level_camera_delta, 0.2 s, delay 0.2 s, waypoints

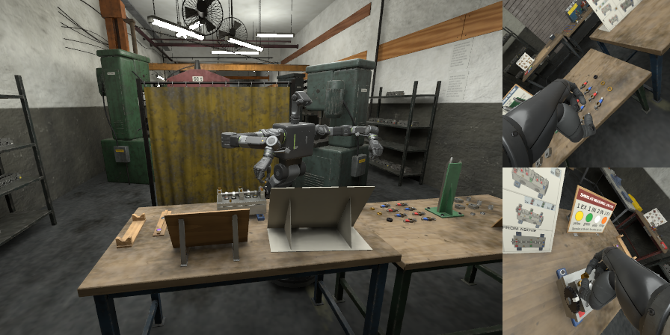R 63 406 1198, 0 100 -1, -64 -1 -77, 2, tips 18 34 106, 19 57 108, 7 45 63, -10 42 56, -22 42 51. L 840 386 1625, -1 100 -7, 11 7 99, 12, tips 17 -28 107, 18 -66 108, 6 -43 74, -10 -40 66, -22 -39 60. Base. Camera 590, 0 26 97, 100 1 0

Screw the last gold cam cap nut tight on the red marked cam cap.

R478518558500465500498t501505498i501494497m500500500r500500500l501499500 L499499501500500500501t500500500i500500500m500499499r500500499l500500500 B500501500
